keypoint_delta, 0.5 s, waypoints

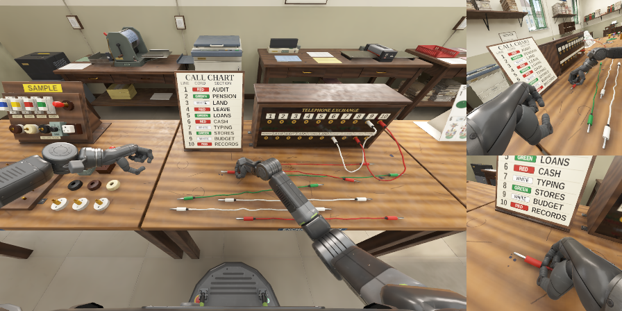R 13 614 450, -51 86 -3, -7 0 100, 0, tips 18 37 106, 19 54 107, 7 44 71, -10 40 64, -21 39 57. L -317 456 367, 52 85 1, -54 34 -77, 7, tips 18 -31 106, 18 -63 108, 7 -44 74, -10 -40 66, -22 -39 60. Base. Head 0 46. Camera 610, 0 73 68, 100 0 0

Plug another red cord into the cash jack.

R500470501501500497500500497t500504498i501496498m500500494r500500494l500500496 L500500499499501499503498506t500501500i500500500m499500500r500500499l500500500 B499500500
